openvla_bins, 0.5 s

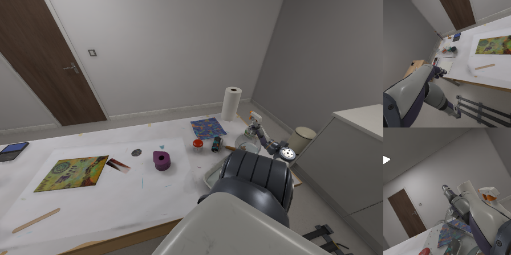R 279 10 698, -91 -13 39, 29 -88 38, 0, tips 64 96 80, 22 41 57, 5 44 53, -12 45 56, -30 53 81. L -617 256 95, 0 77 64, 83 36 -43, 96, tips 15 12 123, 21 -106 124, 4 -106 125, -13 -107 122, -28 -104 102. Base. Head -56 40. Camera 1579, 0 -77 -64

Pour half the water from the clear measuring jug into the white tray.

128 128 128 128 128 128 0 128 128 128 128 128 128 128 128 128 128 128 128 128 128 128 128 128 128 128 128 128 255 128 128 128 128 128 128 128 128 128 128 128 128 128 128 128 128 128 128 128 128
